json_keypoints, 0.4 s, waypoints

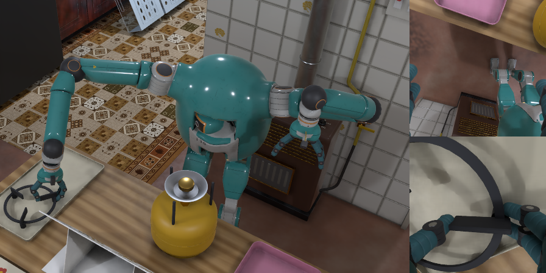R 493 -535 37, 13 -16 -98, -63 75 -21, 52, tips 0 -35 145, 12 35 147, -12 34 146. L 395 318 417, 0 0 -100, 0 -100 0, 126, tips 0 75 145, 12 -74 147, -12 -74 147. Base. Camera 1617 259 1524, -73 -15 -66, -25 96 7
{"right": {"points": [477.4, -515.7, 154.5, 515.8, -561.9, 44.6, 470.4, -508.3, 29.7], "thumb": [0.0, -34.5, 145.2], "index": [11.5, 34.7, 146.5], "middle": [-11.5, 33.9, 146.3]}, "left": {"points": [394.0, 318.5, 537.1, 394.6, 245.4, 417.2, 394.4, 391.5, 417.1], "thumb": [0.0, 75.1, 145.4], "index": [11.5, -74.1, 146.5], "middle": [-11.5, -74.1, 146.5]}, "base": [0.0, 0.0, 0.000]}

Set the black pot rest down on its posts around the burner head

{"right": {"points": [476.9, -511.0, 202.6, 510.3, -551.8, 91.1, 474.6, -508.9, 79.3], "thumb": [0.0, -11.1, 138.4], "index": [11.5, 15.9, 142.7], "middle": [-11.5, 17.0, 142.5]}, "left": {"points": [393.8, 318.6, 537.2, 394.4, 245.5, 417.2, 394.3, 391.6, 417.1]}}
